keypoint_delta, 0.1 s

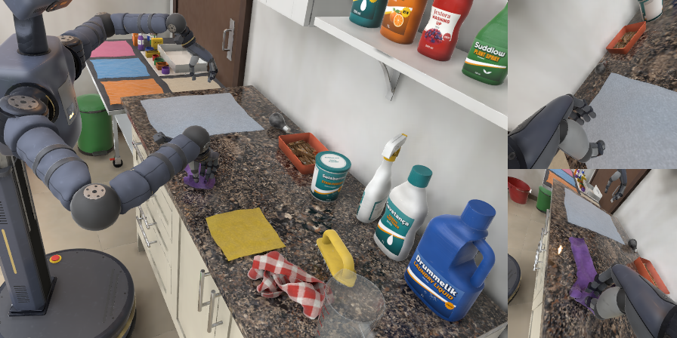R -80 736 1005, 0 100 0, 15 0 99, 0, tips 16 41 123, 23 56 126, 5 55 126, -13 48 122, -28 50 109. L -126 643 1540, 0 100 0, -100 0 -6, 45, tips 15 -17 124, 21 -76 125, 4 -77 125, -13 -77 122, -28 -78 109. Base. Camera 1509, 7 56 82, 99 -12 0

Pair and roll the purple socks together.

R500500501500500498500500498t503530484i497478490m500489495r500500500l500499500 L500500500505500501496500500t500500500i500499500m500500500r500500500l500501500 B500500500
